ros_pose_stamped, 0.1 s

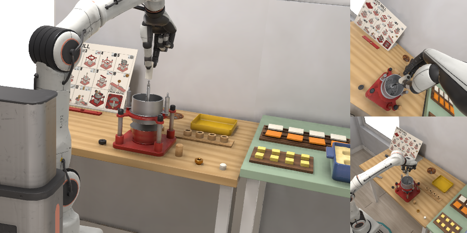R 563 -138 304, 1 0 -100, 100 0 1, 15, tips 21 46 176, 34 81 178, 9 83 178, -14 61 80, -31 59 72. Base. Camera -944 -441 596, 95 13 -30, 16 -98 8
pose: {position: {x: 0.5627, y: -0.1376, z: 0.3035}, orientation: {x: 0.708, y: 0.706, z: 0.004, w: 0.004}}
gripper: {position: 0.0151}
thumb: {thumb_x: 0.0211, thumb_y: 0.0460, thumb_z: 0.1763}
index: {index_x: 0.0341, index_y: 0.0815, index_z: 0.1778}
middle: {middle_x: 0.0092, middle_y: 0.0832, middle_z: 0.1776}
ring: {ring_x: -0.0143, ring_y: 0.0608, ring_z: 0.0797}
little: {little_x: -0.0310, little_y: 0.0594, little_z: 0.0724}
base: {forward: 0.0000, left: 0.0000, turn_left: 0.000}

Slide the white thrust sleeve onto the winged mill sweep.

pose: {position: {x: 0.5623, y: -0.1367, z: 0.2992}, orientation: {x: 0.707, y: 0.706, z: -0.003, w: 0.021}}
gripper: {position: 0.0003}
thumb: {thumb_x: 0.0214, thumb_y: 0.0532, thumb_z: 0.1744}
index: {index_x: 0.0324, index_y: 0.0775, index_z: 0.1760}
middle: {middle_x: 0.0091, middle_y: 0.0799, middle_z: 0.1763}
ring: {ring_x: -0.0148, ring_y: 0.0608, ring_z: 0.0798}
little: {little_x: -0.0304, little_y: 0.0594, little_z: 0.0725}
